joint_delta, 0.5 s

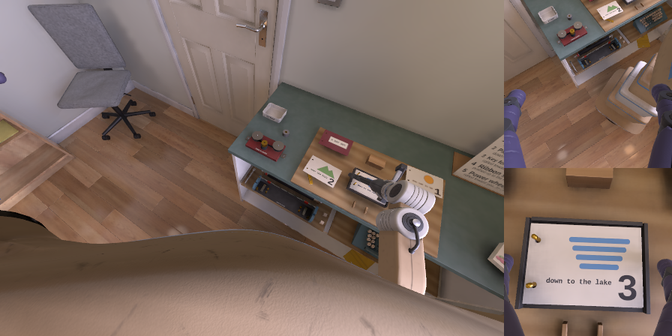R joints -8 -1 11 107 13 -66 88, 388 -399 59, 51 -21 -83, -38 -92 0, 126, tips 0 -84 141, 0 80 143. L joints 77 122 -12 140 -62 67 -164, 175 328 524, 40 -51 -76, -80 -60 -2, 126, tips 0 75 146, 0 -74 147. Torso joints 599. Base. Head 8 62. Camera 76 11 669, 46 7 -88, 15 -99 0

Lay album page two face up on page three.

R514575371537639428514500t500502501i500502499 L499500501500500500500500 B500500500
